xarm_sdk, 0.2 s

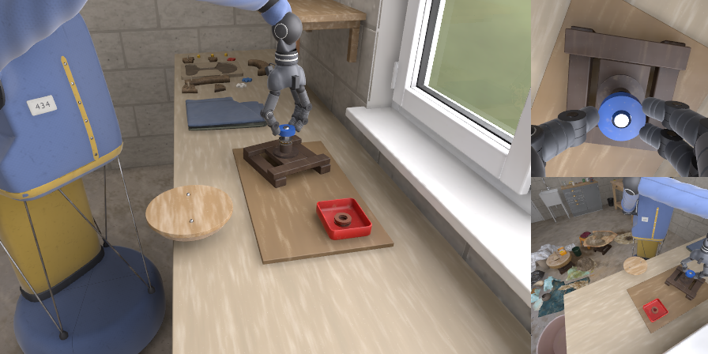R 686 326 901, 0 0 -100, 42 91 0, 43, tips 0 -33 176, 15 33 178, -15 32 178. Base. Camera 1194 -609 1362, -45 73 -51, 85 52 -1
arm.set_servo_cartesian([686.3, 325.8, 901.3, 179.7, 0.2, 155.0])
arm.set_gripper_position(239)
arm.move_thumb(0.0, -32.8, 176.3)
arm.move_index(15.2, 32.7, 178.1)
arm.move_middle(-15.2, 32.4, 178.0)
base.move(0.0, 0.0, 0.0)

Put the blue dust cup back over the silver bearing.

arm.set_servo_cartesian([686.3, 326.0, 881.6, 179.7, 0.2, 155.1])
arm.set_gripper_position(158)
arm.move_thumb(0.0, -25.2, 174.3)
arm.move_index(15.2, 26.4, 176.8)
arm.move_middle(-15.2, 27.2, 176.9)
